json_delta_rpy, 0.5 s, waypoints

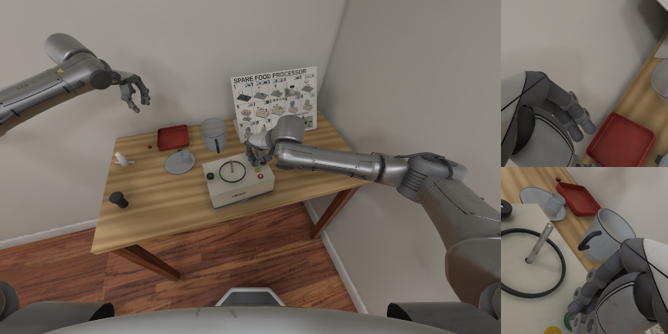R 600 -16 128, 1 1 -100, 69 72 2, 0, tips 17 43 133, 26 56 135, 7 61 136, -11 45 62. L 731 396 283, 0 0 -100, -98 20 0, 33, tips 15 -26 134, 25 -75 135, 7 -75 135, -11 -44 72. Base. Head 0 52. Camera 129 1 687, 62 0 -79, 0 -100 0

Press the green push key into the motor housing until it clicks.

{"right": {"position": {"x": -0.6, "y": 0.1, "z": -6.5}, "rotation": {"roll": 0.0, "pitch": 0.2, "yaw": 0.0}, "grip": 0.25, "thumb": {"thumb_x": -2.5, "thumb_y": -14.9, "thumb_z": 1.8}, "index": {"index_x": 0.4, "index_y": 15.0, "index_z": 1.0}, "middle": {"middle_x": -0.3, "middle_y": 8.6, "middle_z": -0.2}, "ring": {"ring_x": 0.0, "ring_y": -2.3, "ring_z": 8.4}}, "left": {"position": {"x": 1.2, "y": 0.2, "z": -0.5}, "thumb": {"thumb_x": -0.2, "thumb_y": -0.1, "thumb_z": 0.0}, "index": {"index_x": 0.8, "index_y": 0.5, "index_z": 0.0}, "middle": {"middle_x": -0.5, "middle_y": -0.1, "middle_z": -0.2}, "ring": {"ring_x": 0.0, "ring_y": 0.0, "ring_z": 0.1}}, "base": {"forward": 0.1, "left": 0.1, "turn_left": 0.0}}
